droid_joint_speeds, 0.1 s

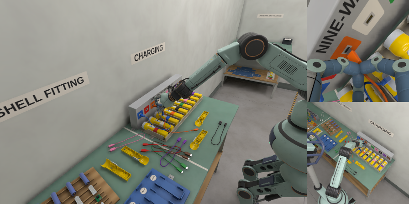R joints -23 46 82 -90 21 -82, 693 220 104, 72 -5 -69, -70 -10 -71, 0, tips 0 -4 130, 7 6 132, -8 6 132. Torso joints 268. Base. Camera 198 924 679, 51 -68 -53, -81 -58 -4

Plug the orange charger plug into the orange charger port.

[-0.03, -0.10, 0.20, -0.25, 0.03, 0.29, 1.00, 0.000, 0.000, 0.000, 0.000, 0.000, 0.000, 0.000, 0.000, 0.000, 0.000, 0.003, 0.000, -0.01]
